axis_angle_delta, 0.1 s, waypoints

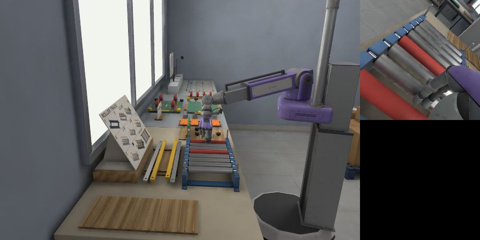R 524 393 71, 0 0 -100, -23 97 0, 37, tips 15 22 122, 24 73 123, 6 77 123, -8 31 76, -18 32 67. Base. Camera 241 1821 633, 29 -91 -29, -95 -31 1

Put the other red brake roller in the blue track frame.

position: 1.4 -1.7 3.4; rotation: -0.01 0.00 -1.00 6.5; gripper: 3.0; thumb: 0.0 0.5 0.0; index: 0.0 -0.6 0.0; middle: 0.1 -0.1 0.0; ring: 0.0 0.0 0.2; little: 0.0 0.1 0.4
base: 0.0 0.0 0.0
